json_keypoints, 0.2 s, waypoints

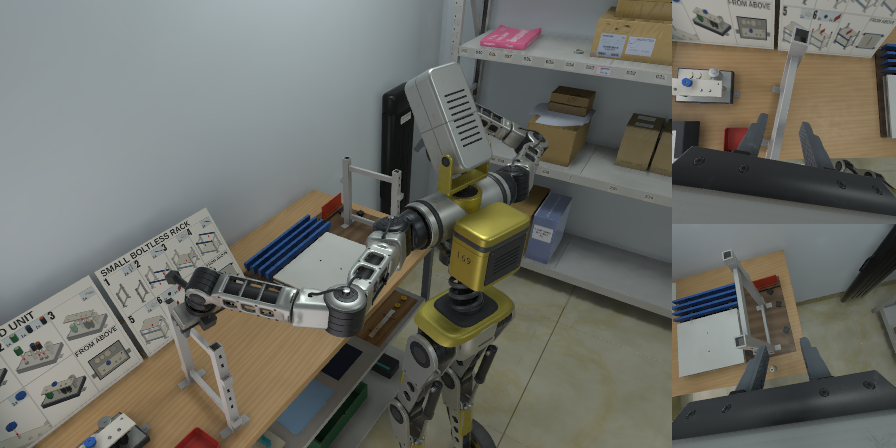R 489 -281 1180, 51 19 -84, 34 -94 0, 44. L 191 697 1105, 46 7 -88, 16 -99 0, 45. Base. Camera -703 879 1943, 70 -46 -55, -57 -82 -3
{"right": {"points": [427.9, -303.8, 1280.9, 478.6, -251.4, 1180.4, 500.4, -311.6, 1180.4]}, "left": {"points": [135.2, 688.6, 1211.2, 195.9, 665.4, 1105.2, 185.6, 729.5, 1105.2]}, "base": [0.0, 0.0, 0.000]}

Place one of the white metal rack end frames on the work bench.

{"right": {"points": [428.0, -303.9, 1280.9, 478.6, -251.4, 1180.4, 500.4, -311.6, 1180.4]}, "left": {"points": [145.1, 690.3, 1192.2, 205.9, 667.6, 1086.2, 195.1, 731.7, 1086.2]}}
